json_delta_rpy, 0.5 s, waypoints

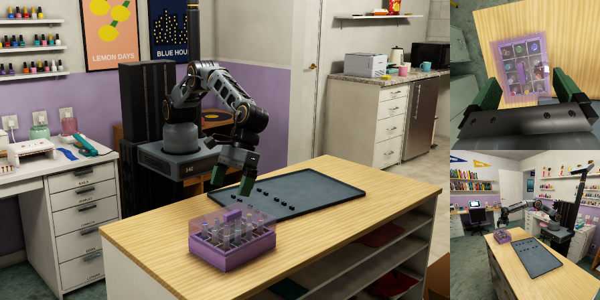R 641 -249 181, 2 -41 -91, -100 -3 -1, 93. Base. Camera 1461 -971 622, -72 62 -30, 65 76 0

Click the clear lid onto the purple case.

{"arm": {"position": {"x": -41.7, "y": 16.4, "z": 49.0}, "rotation": {"roll": 0.0, "pitch": 0.1, "yaw": 0.0}, "grip": 1.00}, "base": {"forward": 0.1, "left": 0.0, "turn_left": 0.0}}
